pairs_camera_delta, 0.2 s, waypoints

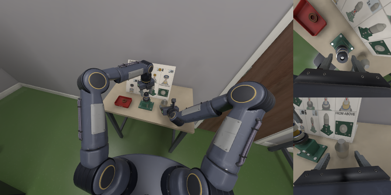R 154 68 776, -10 -24 96, 99 -9 8, 80. L -3 -32 746, 0 67 74, 89 -34 31, 60. Base. Head 7 48. Camera 692, 0 -66 -75

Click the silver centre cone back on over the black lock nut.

R: position x=-1 y=-2 z=+5 | L: position x=+0 y=-3 z=-4 rotation rx=+0.0 ry=+0.1 rz=+0.1 | base forward=+0 left=+0 turn_left=+0.0
